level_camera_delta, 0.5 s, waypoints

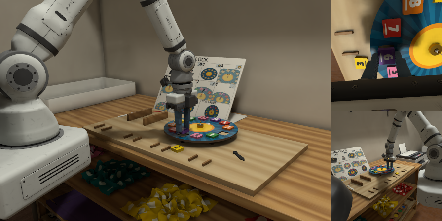R 49 327 960, 0 100 0, 68 -1 73, 31. Base. Camera 1201, -1 27 96, 100 3 0

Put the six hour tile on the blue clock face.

R500511501500500500490 B500500499
